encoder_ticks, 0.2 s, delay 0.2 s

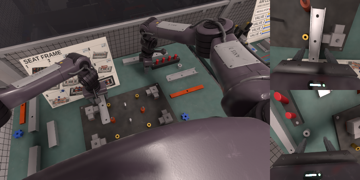R joints 78 28 -105 50 -66 5 41, 598 -269 55, 0 1 -100, -96 28 0, 59. L joints 69 17 -94 73 -75 -16 145, 487 52 48, 0 0 -100, 1 100 0, 68. Torso joints 884. Base. Head -20 60. Camera 121 -24 707, 47 -17 -87, -34 -94 0
2932,2364,854,2617,1292,2100,2515,59,2835,2237,982,2884,1199,1862,3697,68,884,0,0,2048,1821,2731

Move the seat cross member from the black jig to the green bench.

2932,2364,854,2617,1291,2100,2515,59,2828,2230,977,2873,1206,1857,3690,68,884,0,0,2048,1821,2731
